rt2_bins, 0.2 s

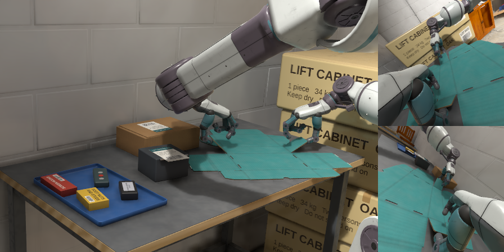R 766 -182 45, 11 16 -98, 30 94 19, 35, tips 23 20 140, 23 96 141, 9 54 93. L 798 120 43, 2 -16 -99, -17 97 -17, 35, tips 23 -20 140, 23 -96 141, 8 -54 93. Base. Camera -784 747 571, 92 -29 -27, -29 -96 6

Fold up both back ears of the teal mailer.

0 134 136 136 129 131 107 181 128 128 128 128 126 126 128 128 128 132 119 136 129 128 149 181 128 128 128 129 130 126 128 128 128 128 128 128
